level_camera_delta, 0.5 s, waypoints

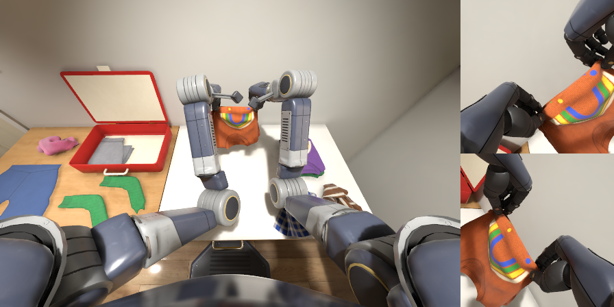R 96 388 493, 0 97 23, -47 -21 86, 0, tips 15 43 124, 16 60 126, 3 55 125, -13 50 122, -28 53 110. L -56 388 493, 0 97 24, -13 23 -96, 0, tips 19 -48 122, 21 -61 128, 4 -49 124, -13 -47 122, -27 -49 109. Base. Head 0 54. Camera 1429, 0 82 58, 100 0 0

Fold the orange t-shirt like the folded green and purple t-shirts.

R490530560500500500500t506534481i504477490m502490495r500500500l500500500 L490530560500500500500t502473484i498527488m500507496r500500500l500499500 B500500500 E501500
